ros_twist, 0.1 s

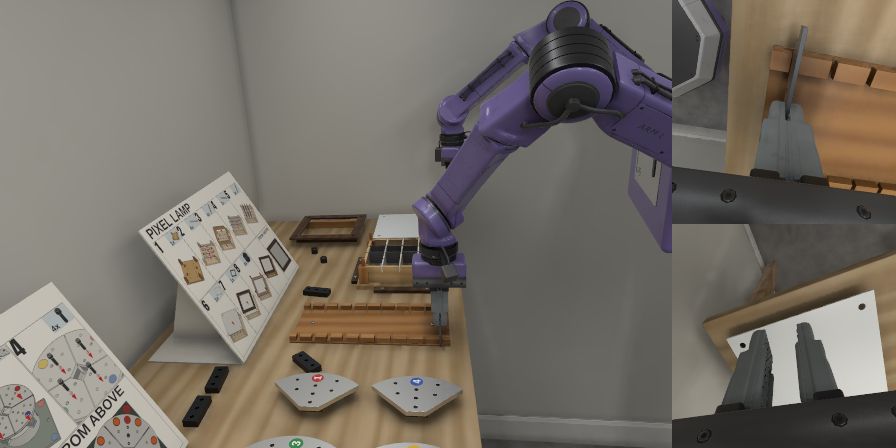R 531 -340 131, 0 0 -100, 0 100 0, 23. L 486 206 32, 0 0 -100, 99 16 0, 2. Base. Camera 348 1060 531, 34 -88 -33, -94 -33 -8

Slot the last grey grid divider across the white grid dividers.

right_twist: {linear: {x: 0.000, y: 0.000, z: 0.000}, angular: {x: 0.00, y: 0.00, z: 0.00}}
right_gripper: {position: 0.023}
left_twist: {linear: {x: 0.000, y: 0.000, z: 0.104}, angular: {x: 0.00, y: 0.00, z: 0.00}}
left_gripper: {position: 0.000}
cmd_vel: {linear: {x: 0.000, y: 0.000}, angular: {z: 0.00}}
